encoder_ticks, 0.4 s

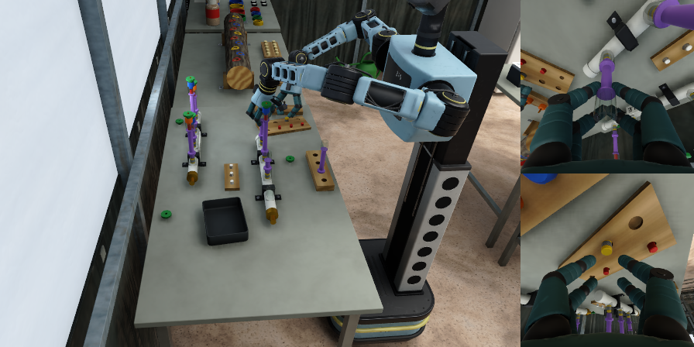R joints 85 97 -108 115 -78 51 37, 386 -366 58, 22 38 -90, -87 50 0, 29, tips 19 -23 131, 19 22 131, -19 23 131, -19 -23 131. L joints 102 -14 -113 56 -70 60 112, 520 -163 149, 19 -21 -96, 71 71 -2, 9, tips 18 11 130, 19 -14 131, -19 -5 128, -19 5 127. Torso joints 692. Base. Camera 637 1142 904, -8 -79 -61, -100 8 2
3010,3157,821,3351,1165,2624,2472,29,19,-23,131,19,22,131,-19,23,131,-19,-23,131,3208,1886,763,2683,1247,2734,3319,9,18,11,130,19,-14,131,-19,-5,128,-19,5,127,692,0,0,2048

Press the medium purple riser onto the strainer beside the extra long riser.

3010,3147,819,3337,1173,2624,2466,29,19,-23,131,19,23,132,-19,22,131,-19,-22,131,3166,1861,747,2634,1239,2720,3300,0,19,-9,120,19,16,114,-19,16,115,-19,-15,114,691,0,0,2048
